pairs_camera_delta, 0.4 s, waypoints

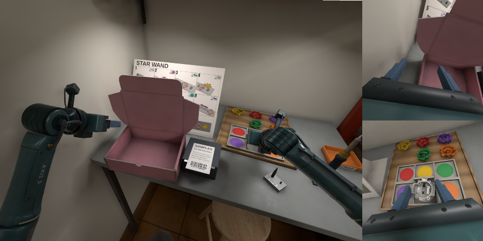R 296 70 629, 17 7 98, 97 15 -18, 62. L -257 7 552, 13 4 99, 98 11 -14, 80. Base. Head -6 38. Camera 1328, 0 -79 -62

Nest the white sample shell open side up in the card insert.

R: position x=+0 y=+17 z=+14 grip=-15 | L: position x=+0 y=+0 z=+0 | base forward=+0 left=+0 turn_left=+0.0
